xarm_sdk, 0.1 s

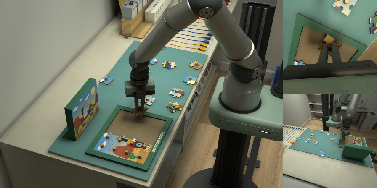R 174 -368 75, 0 0 -100, -48 88 0, 11. Camera 1342 67 1115, -74 -27 -62, -34 94 -1
arm.set_servo_cartesian([174.2, -368.5, 74.9, -179.9, -0.1, -151.5])
arm.set_gripper_position(82)

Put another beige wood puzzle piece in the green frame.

arm.set_servo_cartesian([222.4, -335.2, 75.0, -179.9, -0.1, -147.0])
arm.set_gripper_position(0)
